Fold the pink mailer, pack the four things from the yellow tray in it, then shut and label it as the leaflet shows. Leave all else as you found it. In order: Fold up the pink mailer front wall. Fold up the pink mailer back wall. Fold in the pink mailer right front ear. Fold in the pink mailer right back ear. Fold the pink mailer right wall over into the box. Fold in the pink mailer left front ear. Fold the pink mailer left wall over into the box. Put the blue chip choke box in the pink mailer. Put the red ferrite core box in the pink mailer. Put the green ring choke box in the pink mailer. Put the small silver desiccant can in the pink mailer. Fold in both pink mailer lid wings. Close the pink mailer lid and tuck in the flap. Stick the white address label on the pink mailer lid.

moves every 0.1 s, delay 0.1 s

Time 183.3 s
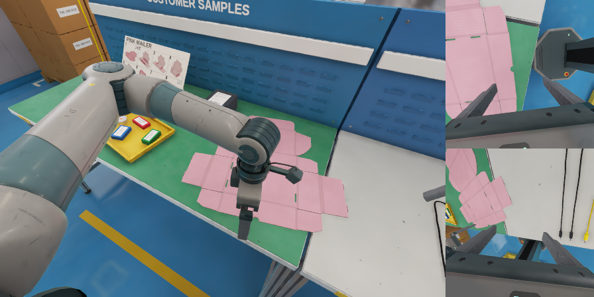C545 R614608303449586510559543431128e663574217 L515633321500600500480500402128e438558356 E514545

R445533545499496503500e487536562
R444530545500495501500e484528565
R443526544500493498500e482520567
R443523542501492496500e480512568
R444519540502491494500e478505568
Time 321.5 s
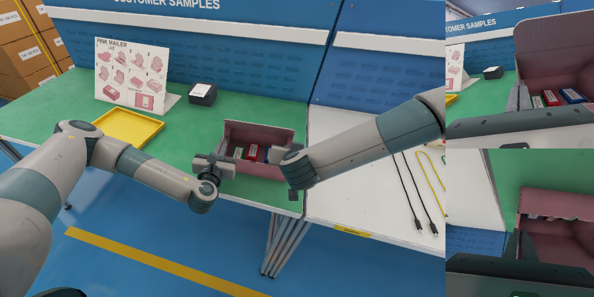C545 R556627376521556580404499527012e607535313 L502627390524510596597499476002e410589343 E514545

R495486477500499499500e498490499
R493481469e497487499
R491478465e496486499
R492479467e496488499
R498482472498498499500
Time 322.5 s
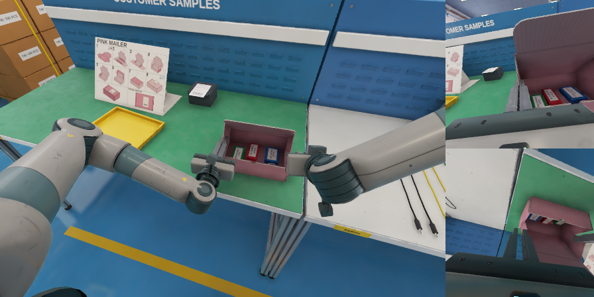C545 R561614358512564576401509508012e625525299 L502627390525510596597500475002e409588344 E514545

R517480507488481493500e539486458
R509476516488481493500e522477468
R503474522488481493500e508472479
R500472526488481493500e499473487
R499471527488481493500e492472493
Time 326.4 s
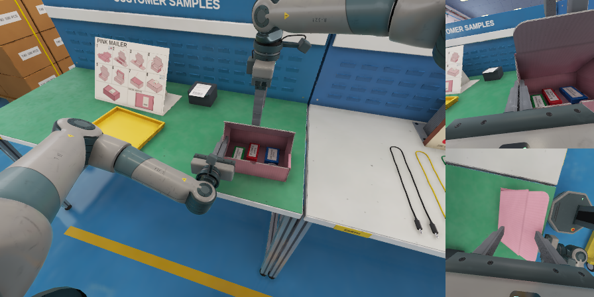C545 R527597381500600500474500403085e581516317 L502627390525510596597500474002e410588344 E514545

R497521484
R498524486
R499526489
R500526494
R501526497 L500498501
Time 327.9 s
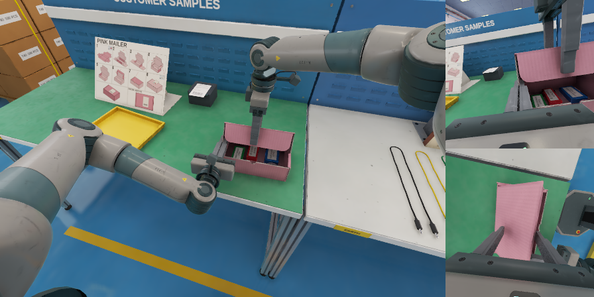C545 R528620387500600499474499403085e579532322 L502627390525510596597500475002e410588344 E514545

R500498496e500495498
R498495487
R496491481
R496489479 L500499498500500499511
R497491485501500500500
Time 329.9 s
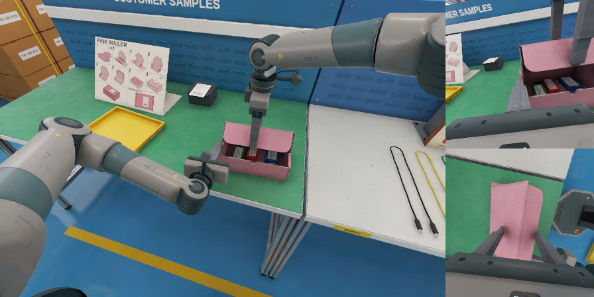C545 R527616381500600500474500403085e582525320 L498631385525524594597500475000e404586342 E514545

R502513503 L501509498
R502517504
R502517504
R502516503
R501514501
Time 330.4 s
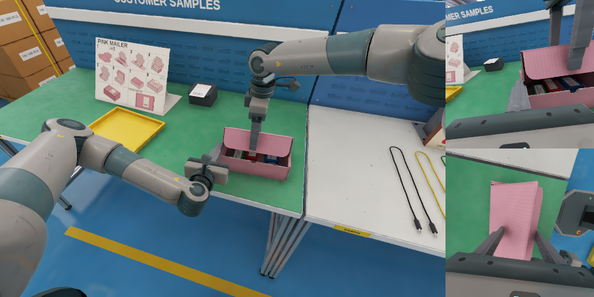C545 R527622383500600500474500403085e582530322 L498631386525522594597500475000e405587343 E514545

R501513500
R500512499
R500511497
R500511495
R499510494
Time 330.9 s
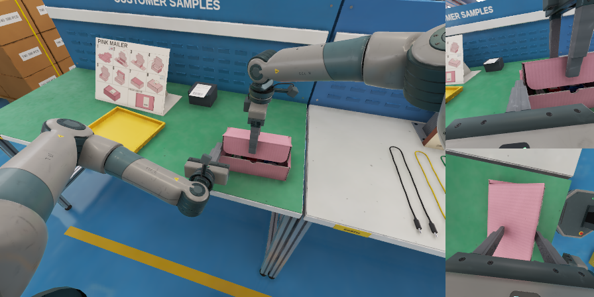C545 R527626383501600501474501403085e582531322 L498631386525522594597500475000e405587343 E514545

R499510493
R499510492
R498510490
R498510487
R497509486
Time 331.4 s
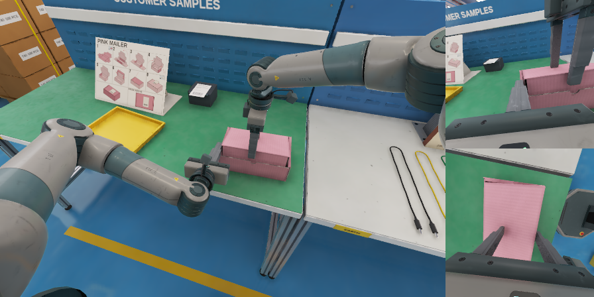C545 R527629379501600501474501403085e583532322 L498631386525522594597500475000e405587343 E514545

R497509487
R498510490
R499511493
R500511495
R500509497
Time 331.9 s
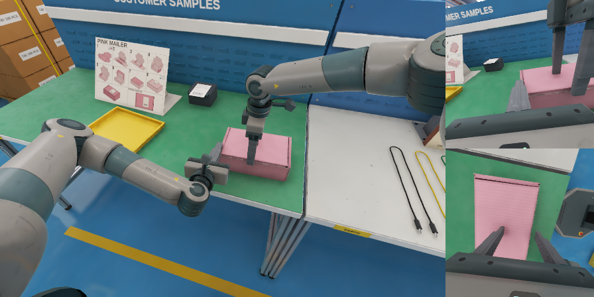C545 R526633376500600501474501403085e583533322 L498631386525522594597500475000e405587343 E514545

R500506498
hold
hold
R501494498 L499498498
R504484498 L496488498
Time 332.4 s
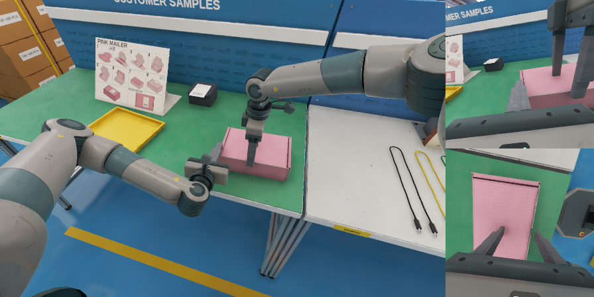C545 R526634376501600501474501403085e583534322 L498631386525522594597500475000e405587343 E514545

R512473500499500502500 L487478499499501505500e484478501
R523466503500500503500 L476471501502502508500e475471498
R537471506501500506500 L462475504504504514500e464465492
R549479510502499508500 L453482507506505518500e454466485
R556486514502499509500 L447487510506505520500e450467479
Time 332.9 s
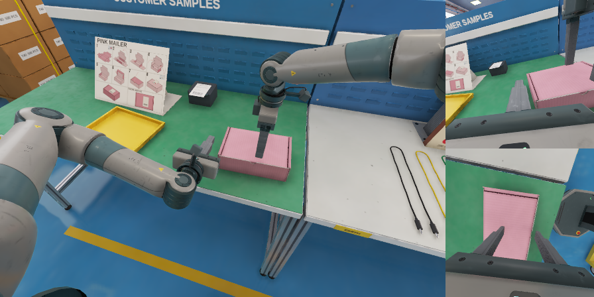C545 R537623378495600502474500403085e595529317 L486622387525523594595514471000e393575340 E514545

R556489515502499509500 L447489511507505521500e452469476
R550490513502500508500 L454491515507505521500
R542491510502500506500 L464492521507505521500
R526494505 L481496531506505521500
R513497502501500502500 L497498541506505521530
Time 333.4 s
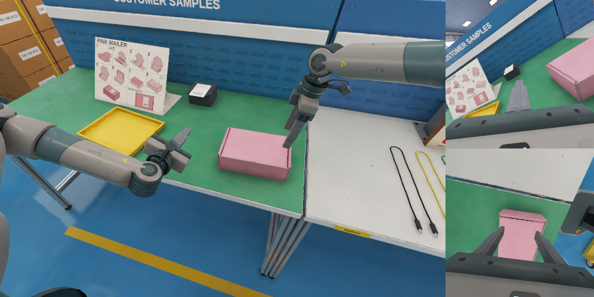C545 R556619384484599504475500403085e611532310 L468619395526522594583545467000e376564332 E514545

L510501548506505521500
L516501552507505521500
L519501553507505521500
L519501553507505521500e531500520
L520501553506505520500e532497520
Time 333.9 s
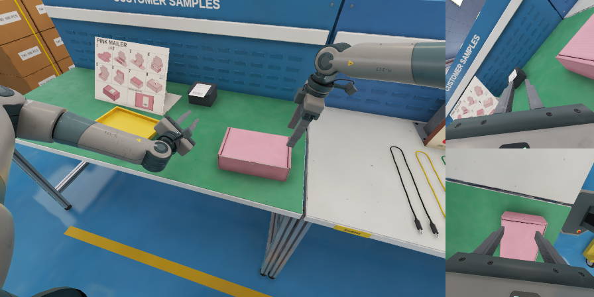C545 R557619384483598504475500403085e612532309 L474620417526520594561572467030e386560339 E514545

L520502552506505520500e535498520
L520501553506505521500e539494521
L520502553506505521500e538498519
Re496501502 L519501553506505521500e538504516
L518502552507505521500e538505515
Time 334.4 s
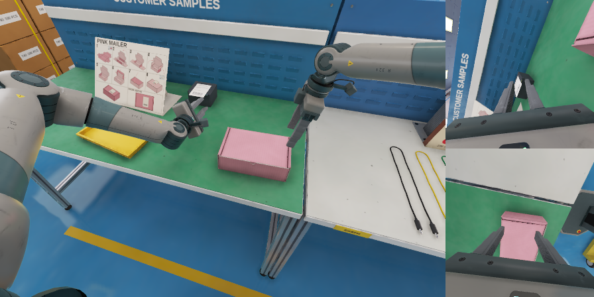C545 R557619383483598504475500403085e612532309 L482621441527520594534590471030e400559346 E514545

L513502549507505521500e536506513
L504505544506505520500e528511509
L484511534505504518500
L463515524505503515500
L451518514504503513500
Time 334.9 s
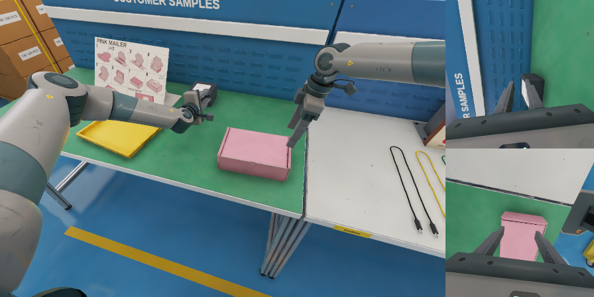C545 R557619383483598504475500403085e612531309 L482624458528519594507597478030e409562349 E514545

L451517510503503510500e483512492
L466517511502502507500
L483516513
L496512510
hold
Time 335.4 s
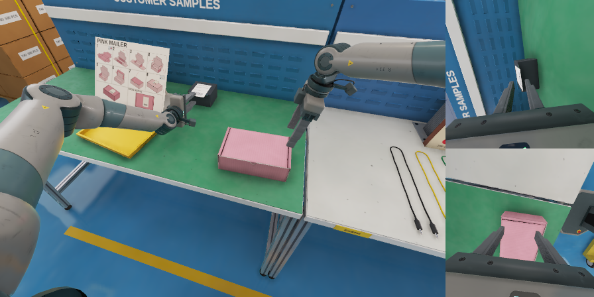C545 R557619383483598505475500403085e612531309 L467633465529519594495598482030e405569347 E514545

hold
hold
hold
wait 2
L501498500
hold
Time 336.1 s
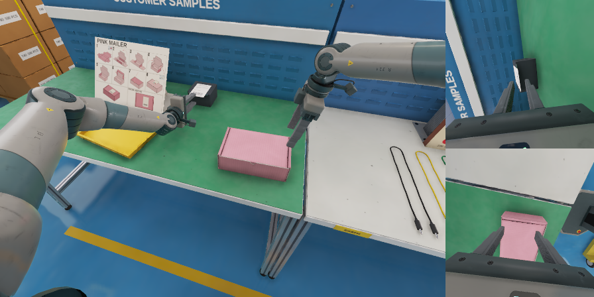C545 R557619383483598504475500403085e612531309 L466633465529519594495598482030e405569347 E514545

hold
hold
L503499506501501500500
L505499514502501500500
L507499520
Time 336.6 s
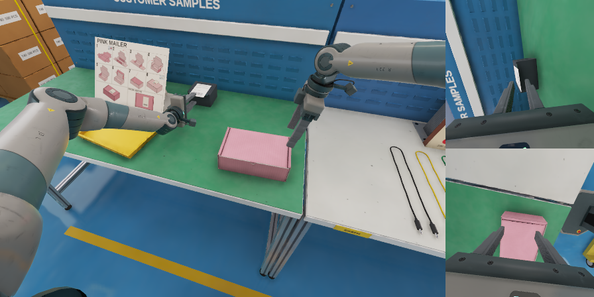C545 R557619383483598505475500403085e612531309 L467633468530518594495598482030e407571347 E514545

L507498521
L506498519
L505498515
hold
L502498503
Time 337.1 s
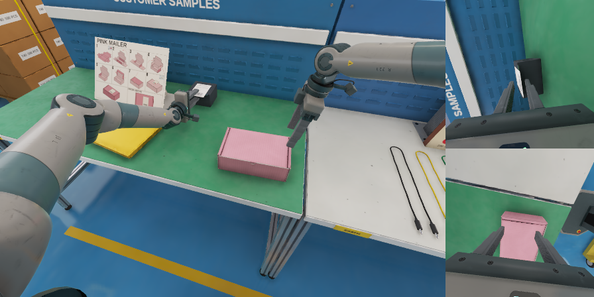C545 R557619383483598504475500403085e612531309 L469633475530517594495598483030e414575349 E514545

hold
L501498499500500500470
hold
L501498498
hold
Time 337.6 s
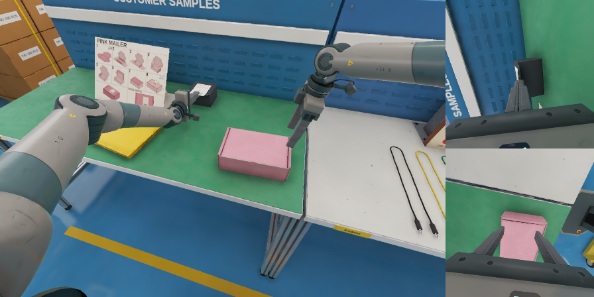C545 R557619383483598504475500403085e612531309 L470633476530518594495598483000e415575349 E514545

L501499498
hold
hold
hold
hold
L501496499497500501500
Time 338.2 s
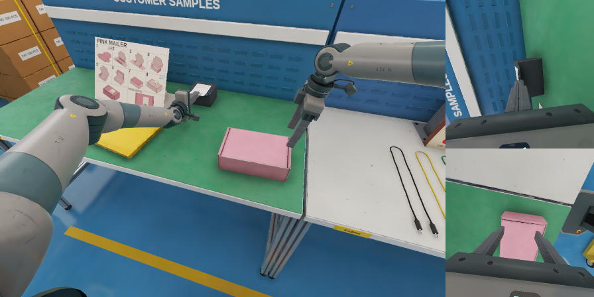C545 R557619383483598504475500403085e612531309 L470633476530517594495598483000e415575349 E514545

L501492500494500502500
L502487502491500503500
L502481503489500504500
L503477505489500503500
L503475505490500503500e512466507
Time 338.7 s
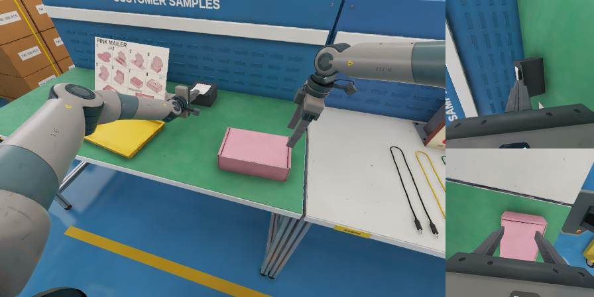C545 R557619383483598504475500403085e612531309 L470631477529527592492596474000e415567350 E514545

L502473505e507478504
L503472505499500501500e504488502
L512473501501500500500e508488502
L523477493e509491503
L529483476501499500500e499490500
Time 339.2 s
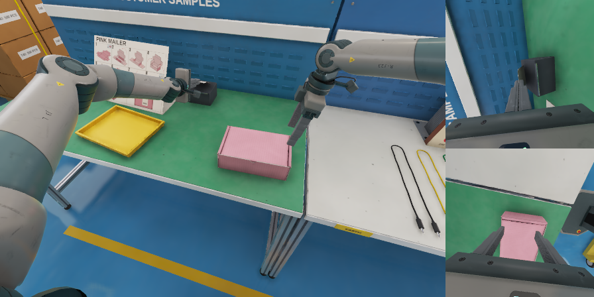C545 R557618383483598504475500403085e612530309 L473618479528534590490594467000e417553352 E514545

Re497503502 L529490458e487491497
L526495445e482490495
L524497439501499499500e480496494
L523499437e481502494
L523499438e485504495
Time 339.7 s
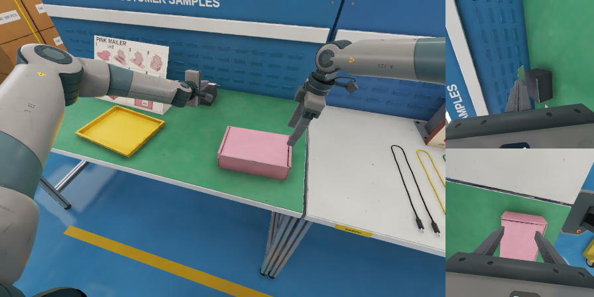C545 R557617383483598504475500403085e612530309 L484614460527533590490594468000e409549350 E514545

L523499438501499500500
L523499438
L524498438501499500500
L524499438e505504502
L524500437501499499500e511505504
